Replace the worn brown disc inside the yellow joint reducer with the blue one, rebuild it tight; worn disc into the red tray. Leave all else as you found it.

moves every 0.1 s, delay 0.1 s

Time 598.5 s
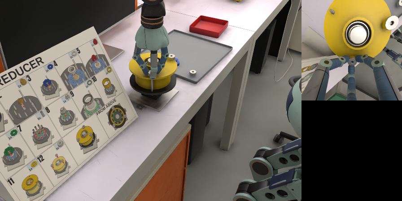C540 R501637449500600500595500468018t500484646i516510646m485508646e565515450

hold
hold
R501500500500503500500t500510495i488493493m512495494
R501500501500508500500t500503498i496497498m504498498
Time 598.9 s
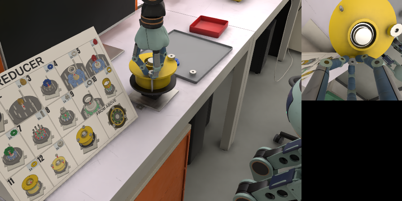C540 R501637449499600500597501476018t500484646i516510646m485508646e565515450

R501500501500518500500t500499500i501501500m499501500
R501499501500529500500t500497500i502502500m497502500
R501499501499542500500t500496500i503502500m497502500
R501500500499551500500
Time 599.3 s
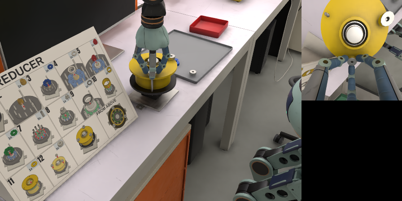C540 R501636450499600500585501447023t500481647i517511646m483509646e566515450

R500500500500556500500i501501500
R500500500500557500500t500499500
R500500500500556500500t500499500m499501500
R500500500500556500500t500499500i500499500
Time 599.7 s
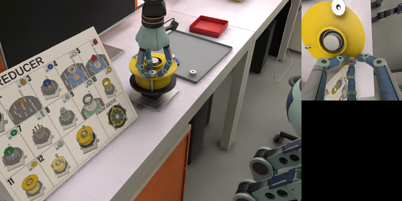C540 R501636450499600500518500402027t500479646i519512646m481510646e566515450

R500500500499556500500
R500500500499556500500
R500500500500557500500
R500500500500557500500
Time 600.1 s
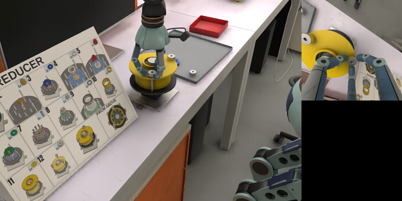C540 R501636450500600500438500421028t500478646i519511646m481511646e566515450

R500500500499556500500
R500500500499556500500
R500500500500556500500
R499500500500556500500
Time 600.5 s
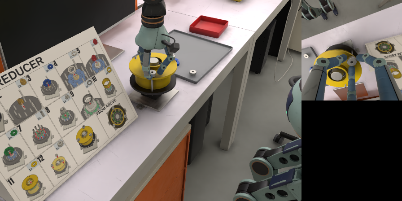C540 R501636450500600500400500494028t500478646i519511646m481511646e566515450

R499500500500556500500
R500500500500556500500
R500500500500556500500
R500500500500556500500
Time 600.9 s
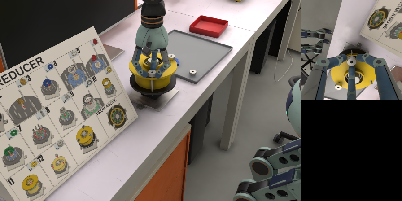C540 R501636450500600500429500570028t500478646i519511646m481511646e565515450

R500500500500556501500
R500500500500556501500
R500500500500557500500
R500500500499554500500
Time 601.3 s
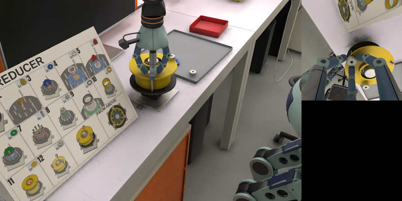C540 R501636450500600500506500600028t500478646i519511646m481511646e566515450

R500500500500544500500
R500500500500532500500
R500500500500517500500
R500500500500506500500
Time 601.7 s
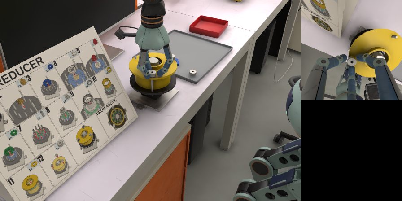C540 R501636450500600500560500580028t500478646i519511646m481511646e565515450

hold
R500500500
Rt500504500i496498500m504498500
R500500500500499500500
R500500500500498500500t500504500i496498500
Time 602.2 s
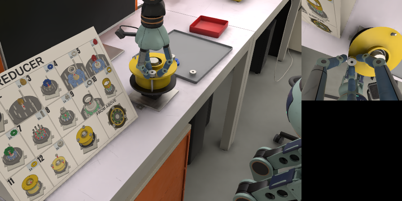C540 R501636450500600500562500579025t500480646i518510646m482510646e565515450

R500500500500495500500t500499500i496498500m504498500
R500500500500491500500t500501500i499499500m501499500
R500500500500482500500t500506498i493496497m507496497
R500500500500471500500t500511496i487492493m513493493
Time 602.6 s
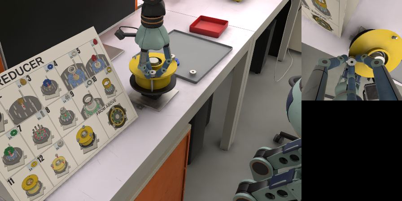C540 R501636450500600500553500585022t500480647i516510647m484509647e565515450

R500500500500458500500t500511495i486491492m514493492
R500500500500449500500t500508496i489492493m512495493
R500500500500445500500t500509495i488491492m514495493
R500499500500444500500t500510495i486490491m516494492
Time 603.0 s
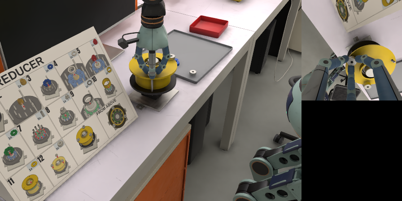C540 R501636450500600500490500600018t500483646i514510646m484507646e565515450

R500499500500444500500t500511495
R500499500500444500500
R500499500500444500500
R500499500500443500500
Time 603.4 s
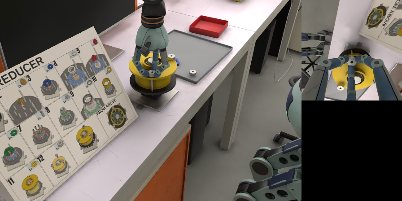C540 R501636450500600500419500559018t500483646i514510646m485507646e566515450

R500499500500444500500m517495492
R500499500500445500500
R500499500500444500500
R500499500500444500500
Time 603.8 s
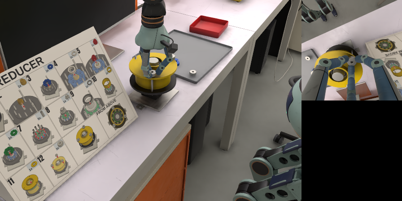C540 R501636450500600500405500469018t500483646i514510646m485508646e566515450

R500499499501445500500
R500499499501444500500
R500499499500444500500
R500499500500444500500
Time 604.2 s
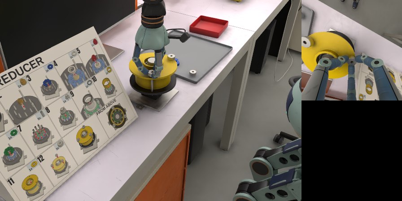C540 R501636450500600500450500413018t500483646i515509646m485507646e566515450

R500499500500444500500
R501499499500444500500m517496492
R501499500500444500500
R501499500501444500500
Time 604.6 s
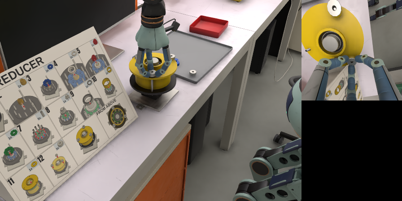C540 R501636450500600499531500405018t500483646i515509646m485508646e566515450

R501499500501444500500
R501499500500446500500
R501500500500456500500
R501500500500468500500
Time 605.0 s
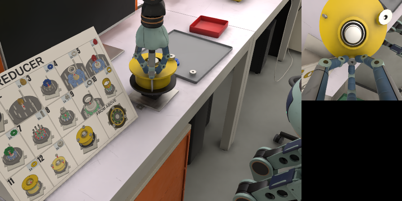C540 R501636450500600500590500457018t500483646i515509646m485508646e566515450

R501499500500482500500
hold
hold
hold
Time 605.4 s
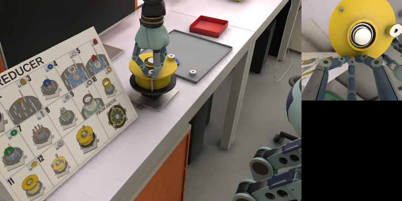C540 R501636450500600500598500478018t500483646i515509646m485508646e566515450

R500500500500503500500t500506497i492495496m509498496
R500500500500508500500t500501500i499500500m501500500
R501499501500518500500t500498500i502501500m498501500
R501500501500529500500t500497500i502502500m497501500
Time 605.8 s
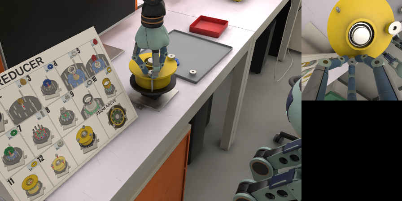C540 R501636450499600500595500469020t500482646i516510647m485509646e566515450

R501500500500541500500
R500500500500551500500
R499500500500556500500m499501500
R500500500500557500500t500499500i501500500
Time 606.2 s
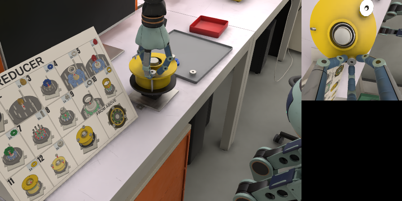C540 R501636450499600500557500418025t500480646i518511646m482510646e566515450

R500500500499556500500
R500500500499556500500i501500500m499501500
R500500500500557500500t500499500
R500500500500556500500i501500500
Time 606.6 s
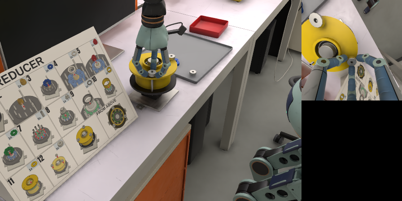C540 R501636450500600500475500403027t500479646i519511646m482511646e566515450

R500500500500556500500
R500500500499556500500
R500500500499556500500
R500500500500556500500
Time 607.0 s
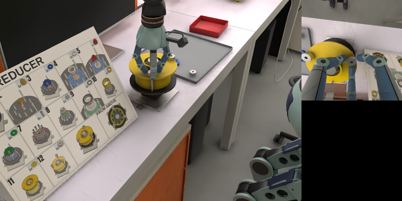C540 R501636450500600500411499453028t500478646i519511646m481511646e566515450

R500500500500556500500
R500500500500556500500
R500500500500557500500
R500500500500556500500
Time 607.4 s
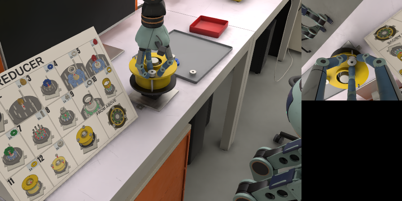C540 R501636450500600500406500535028t500478646i519511646m481511646e566515450

R500500500499556501500
R500500500500556501500
R500500500500557500500
R500500500500556500500
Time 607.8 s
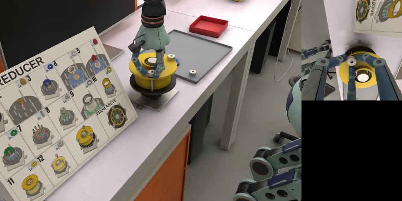C540 R501636450500600500464500593028t500478646i519511646m481511646e566515450

R500500500500556500500
R500500500500554500500
R500500500500544500500
R500500500500532500500
